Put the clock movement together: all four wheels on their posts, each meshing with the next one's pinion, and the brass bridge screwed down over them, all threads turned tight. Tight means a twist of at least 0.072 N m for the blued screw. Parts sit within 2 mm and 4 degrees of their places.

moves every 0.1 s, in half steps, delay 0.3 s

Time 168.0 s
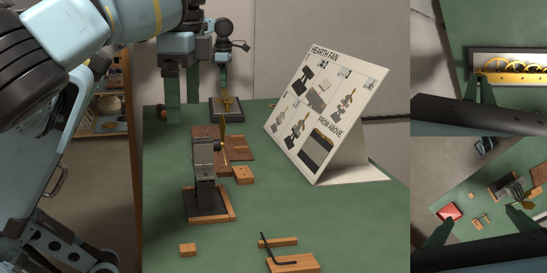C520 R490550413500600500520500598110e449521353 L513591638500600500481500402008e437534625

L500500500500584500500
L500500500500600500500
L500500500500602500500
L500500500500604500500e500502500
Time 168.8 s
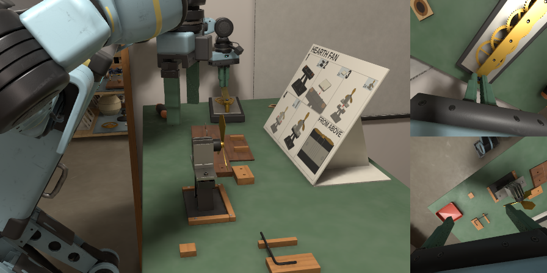C520 R490550413500600500520500598110e449522353 L513592638500600500403500475008e437535626

L500500500502604501500
L500500500500604500500
L500500500500604500500e500500500
L500500500500604500500
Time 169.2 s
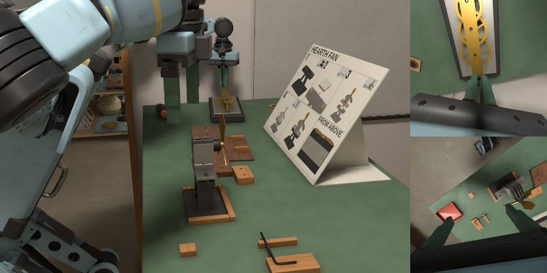C520 R490550413500600500520500598110e449521353 L513592638500600500414500551008e437536626

L500500500500604500500
L500500500502604501500
L500500500502606501500e501498498
L500500500500606500500
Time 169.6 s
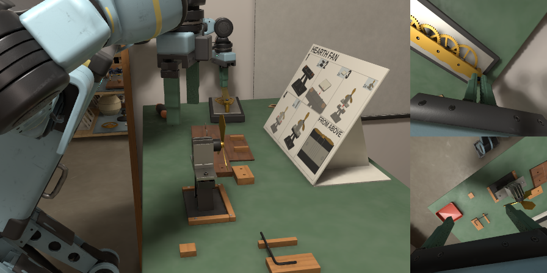C520 R490550413500600500520500598110e449522353 L513592638501600500476501597008e437537626

L500500500500604500500
L500500500500604500500
L500500500500604500500e500500500
L500500500500604500500
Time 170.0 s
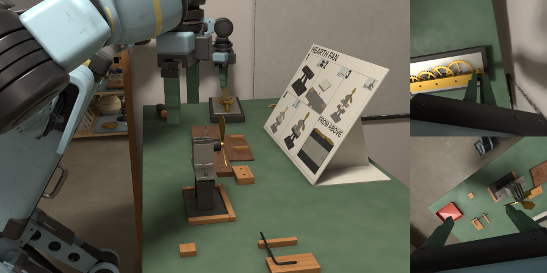C520 R490550413500600500520500598110e449522353 L513592638500600500553500585008e437537626

L500500500501596498500
L500500500501560498500
L500500500500522500500
hold
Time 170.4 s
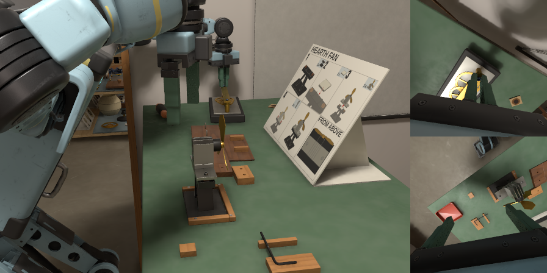C520 R490550413500600500520500598110e449521353 L513592638501600500597500524008e437538626

hold
L500500500500498500510
hold
hold
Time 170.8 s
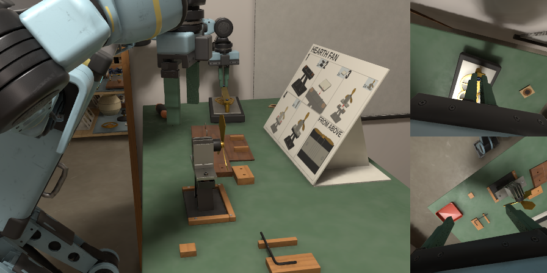C520 R490550413500600500520500598110e449521353 L513592638501600500599499514008e437538626

hold
L500500500500494500500
L500500500500456500500e501492498
L500500500500416500500
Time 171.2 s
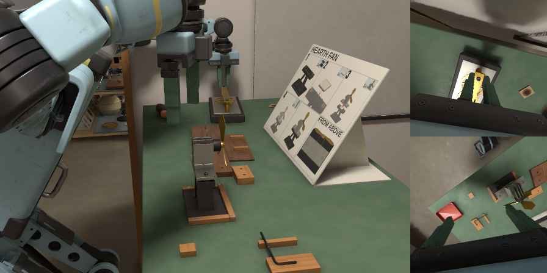C520 R490550413500600500520500598110e449521353 L513592638501600500599499515018e437538626

L501498498500400500500
L500500500500396500500e501494498
L500500500500396500500
L500500500500396500500
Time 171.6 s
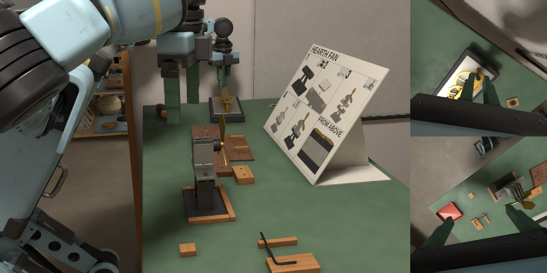C520 R490550413500600500520500598110e449521353 L513592638501600500578500562018e437538626

L500500500498396499500
L500500500498396499500e500496500
L499500502500396500500
L500498500500396500500e504494498
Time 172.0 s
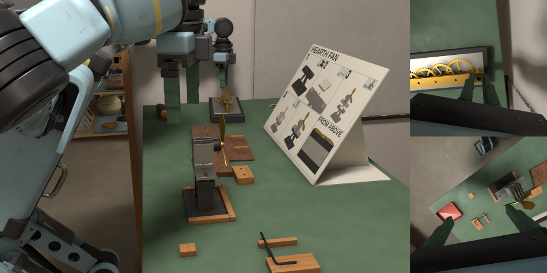C520 R490550413500600500520500598110e449521353 L513592638501600500511500599018e437537626

L500500500498396499500
L500500500498396499500e503496500
L499502502499394502500
L500500500500394500500e500490497
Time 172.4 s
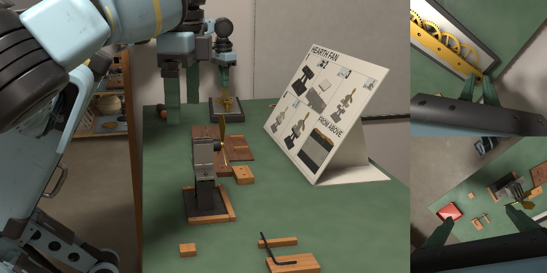C520 R490550413500600500520500598110e449521353 L513591638500600500444500583018e437536626

L500500500500396500500
L501498498498396499500
L500500500498396499500
L500500500500396500500e498494499
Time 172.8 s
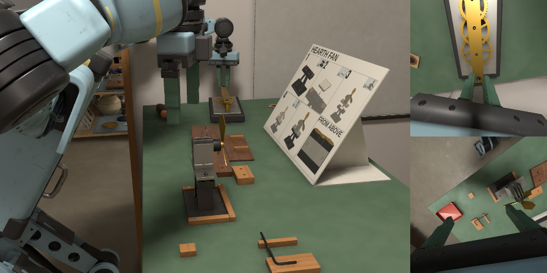C520 R490550413500600500520500598110e449522353 L513592638500600500402500518018e437535626

L500500500500396500500
L500498500500396500500
L500500500500396500500e501494498
L500500500500404500500
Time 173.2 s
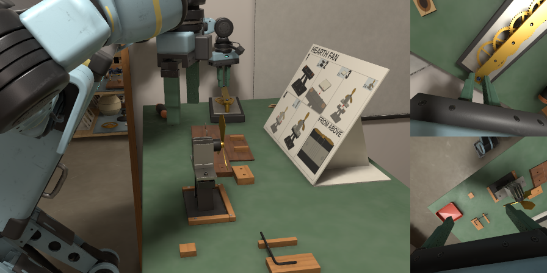C520 R490550413500600500520500598110e449521353 L513591638500600500424500435018e437534625

L500500500500440500500
L500502500500478500500
L500500500
hold
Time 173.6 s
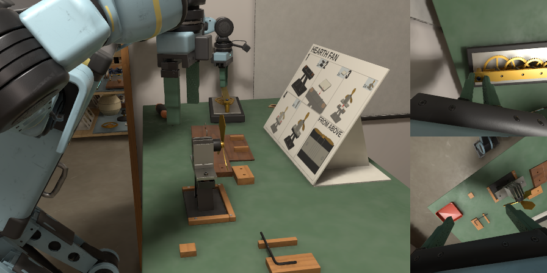C520 R490550413500600500520500598110e449521353 L513591638500600500480500402018e437534625

L500500500500502500482
hold
hold
L500500500
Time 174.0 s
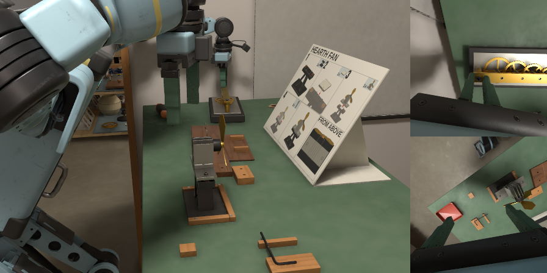C520 R490550413500600500520500598110e449521353 L513591638500600500481500402013e437534625

L500500500500506500500
L500500500500544500500
L500500500500584500500e503500500
L500500500500600500500
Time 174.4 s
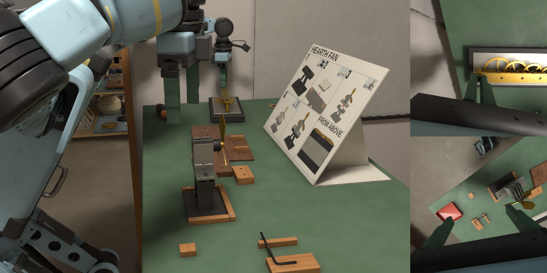C520 R490550413500600500520500598110e449521353 L513591638500600500479500402008e437534625

L500500500500604500500
L500500500500604500500e500500500
L500500500500604500500
L500500500501604498500
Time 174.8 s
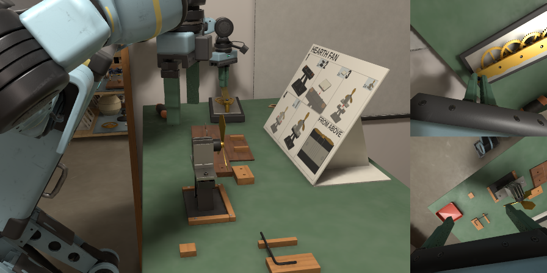C520 R490550413500600500520500598110e449521353 L513591638500600500427500432008e437534625

L500500500500604500500
L500500500500606500500e503500500
L500500500500606500500
L500500500500604500500
